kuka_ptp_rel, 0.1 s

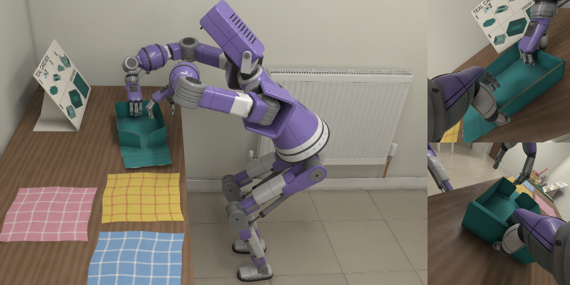R joints -50 139 76 66 134 -74 -83, 586 -190 26, 0 -1 -100, -16 99 -1, 4, tips 16 39 123, 20 57 125, 5 58 124, -13 58 121. L joints 147 18 -99 118 72 -87 104, 476 -29 111, -3 0 -100, -100 -6 3, 70, tips 15 -5 124, 21 -90 126, 4 -89 125, -13 -88 122. Torso joints 267. Base. Camera 471 1662 1051, -11 -84 -54, -99 9 6

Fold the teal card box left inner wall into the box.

R: GRIP(0.2)
L: PTP_REL {A1 0.20, A2 1.47, A3 -0.25, A4 0.76, A5 -0.60, A6 -0.34, A7 -0.01}
L: GRIP(72.7)
